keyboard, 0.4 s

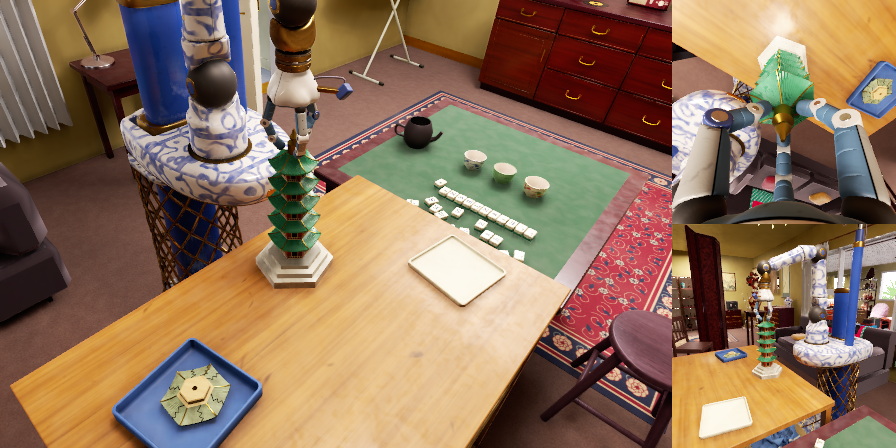R -56 437 746, 0 100 0, -62 0 -78, 33, tips 0 -25 147, 22 12 147, -22 12 147. Base. Camera 757, 3 64 76, 100 -5 0

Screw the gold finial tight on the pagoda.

> q45 middle 0 1 0
